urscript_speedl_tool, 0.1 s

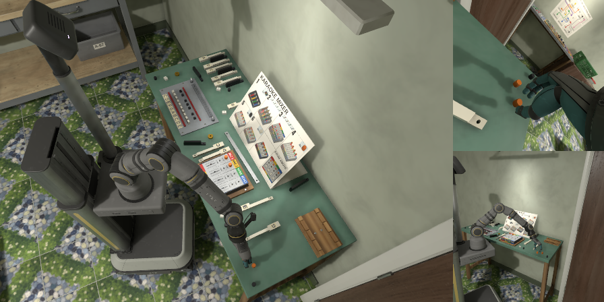R 80 1211 260, 0 100 0, 31 0 -95, 28, tips 13 19 105, 20 59 106, 5 60 105. Base. Camera 1247, 1 86 51, 100 -1 0

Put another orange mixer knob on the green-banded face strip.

speedl(in_tool([0.003, -0.004, 0.052, 0.00, 0.00, 0.00]), a=5)
rq_move(167)
set_thumb([0.000, 0.000, 0.000])
set_index([0.000, 0.000, 0.000])
set_middle([0.000, 0.000, 0.000])
set_base([0.000, 0.000, 0.00])
